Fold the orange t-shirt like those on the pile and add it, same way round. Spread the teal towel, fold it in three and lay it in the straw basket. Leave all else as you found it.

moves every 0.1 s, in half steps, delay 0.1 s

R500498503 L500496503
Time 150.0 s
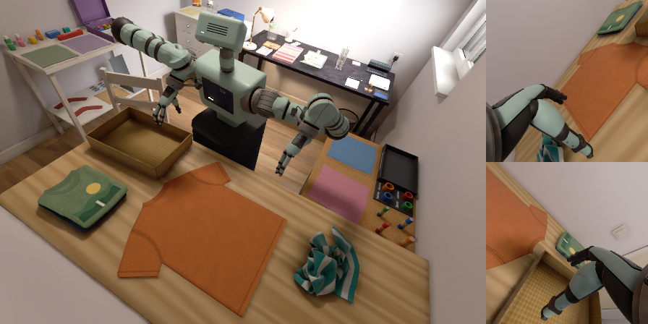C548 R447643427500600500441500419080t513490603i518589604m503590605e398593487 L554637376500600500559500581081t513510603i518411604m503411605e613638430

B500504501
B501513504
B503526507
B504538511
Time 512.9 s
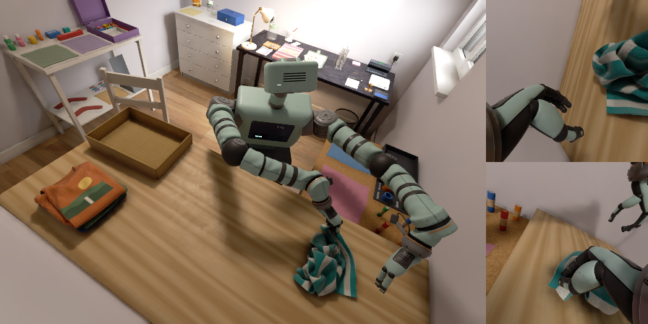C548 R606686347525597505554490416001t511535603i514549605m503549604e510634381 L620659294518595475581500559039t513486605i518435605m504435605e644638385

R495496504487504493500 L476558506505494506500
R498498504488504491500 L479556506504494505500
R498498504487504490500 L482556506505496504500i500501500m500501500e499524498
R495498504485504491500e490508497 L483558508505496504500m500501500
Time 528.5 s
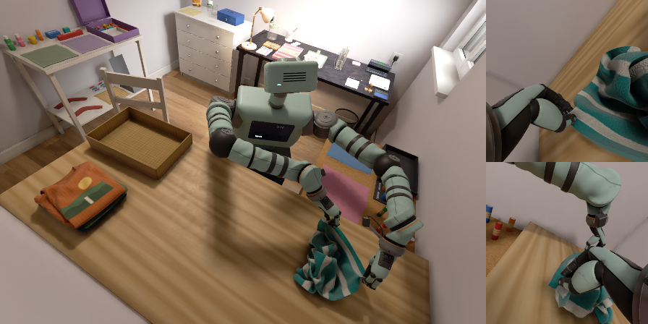C548 R598672346530595493557476422001t511536603i514550605m503549604e498624382 L617672300503600491542507591000t514464603i517450605m504452604e655643391

R459456496495490509500e472472509 L489456509495482504500e498474501
R455452494495488509500 L487454510495482504500
R455454494494488512500 L485454514496480505500
R457454493494488512500 L485454514496480505500
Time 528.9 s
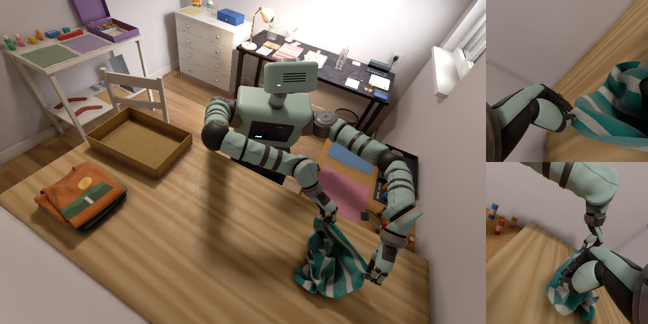C548 R589663344524597491565478428001t512536603i514550605m503549604e491618384 L615663301501599487529512595000t514464603i517450605m504452604e655637393

R457454493495486509500 L485454514496482505500
R455454494493488511500 L484454515495482506500
R454456493494488512500 L482454516494480505500
R457456493494488512500 L481454518495480504500
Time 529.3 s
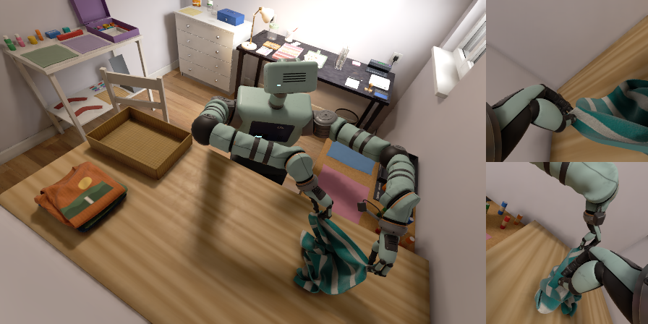C548 R580654342516598488574480436001t512536603i514550605m503549604e484615386 L611653304498599484514516598000t514464603i517450605m504452604e655632394

R455456492493488511500 L478456517496480505500
R455454492495488509500 L478456517496482505500
R455456492496488511500 L478456517496482505500
R455456492493490511500 L478456520494480505500
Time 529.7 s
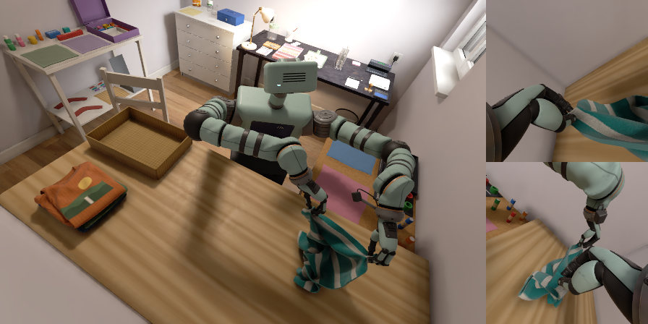C548 R571645340510598486580483443001t512535603i513550605m503549604e480614388 L608645307497598481500519598000t513464603i517450605m504452604e654629394

R454456493491490507500 L478456520494478505500
R454458493489490506500 L476456521494478505500
R454458490489492506500 L473456524492480506500
R454458490489492506500 L473456524492480506500
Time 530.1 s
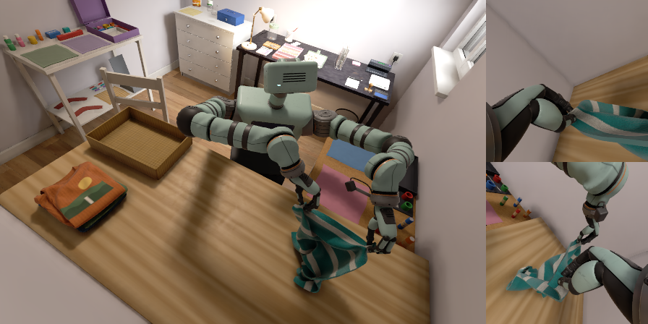C548 R561636337506598480586485451001t512535603i513550605m503549604e474612390 L603636310497597476483523596000t513464603i517450605m504452604e651623394

R455458492489492506500e482494509 L471458525492478506500
R454458490489492506500e485492509 L468458527492478506500
R454458490489490506500 L466458529492478506500
R454458490489492506500 L465460530492478506500
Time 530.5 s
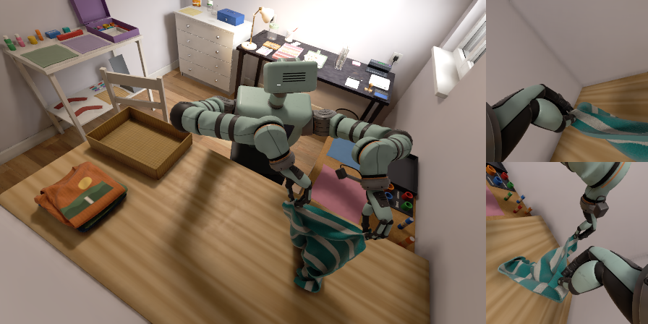C548 R550626334503596471590485459001t512535603i513550605m503549604e468611393 L596626316496595469464528589000t513463603i517450605m504452605e645615394

R453460488491492507500 L465458530492478506500
R453458488489492506500 L465458533492480506500
R456460489489492506500 L465458533492480506500
R461464492489492506500 L465462530494480505500
